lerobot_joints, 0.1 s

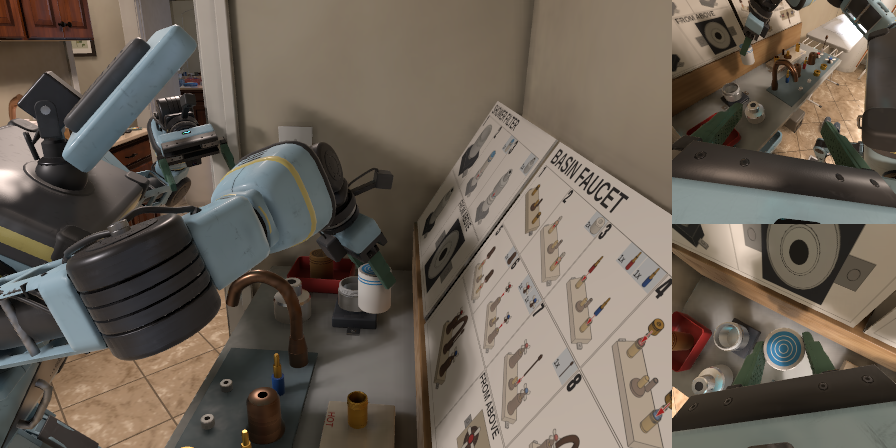R joints 144 31 -98 98 -91 68 43, 603 -82 161, 48 23 -85, 44 -90 0, 51. L joints 70 73 14 144 -56 71 -4, 310 201 260, 34 -80 -50, -94 -31 -14, 110. Torso joints 352. Camera 469 -789 503, 10 94 -34, 99 -11 -2
{"right_j1.pos": 144.1, "right_j2.pos": 31.0, "right_j3.pos": -97.7, "right_j4.pos": 97.7, "right_j5.pos": -91.4, "right_j6.pos": 67.7, "right_j7.pos": 43.4, "right_grip.pos": 46, "left_j1.pos": 69.7, "left_j2.pos": 72.8, "left_j3.pos": 13.5, "left_j4.pos": 143.7, "left_j5.pos": -55.6, "left_j6.pos": 70.6, "left_j7.pos": -4.1, "left_grip.pos": 100, "t1.pos": 351.7}

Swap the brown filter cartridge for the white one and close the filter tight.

{"right_j1.pos": 143.4, "right_j2.pos": 24.4, "right_j3.pos": -97.0, "right_j4.pos": 95.2, "right_j5.pos": -92.1, "right_j6.pos": 66.8, "right_j7.pos": 45.1, "right_grip.pos": 31, "left_j1.pos": 69.4, "left_j2.pos": 72.6, "left_j3.pos": 13.8, "left_j4.pos": 143.8, "left_j5.pos": -55.7, "left_j6.pos": 70.7, "left_j7.pos": -4.0, "left_grip.pos": 100, "t1.pos": 352.2}
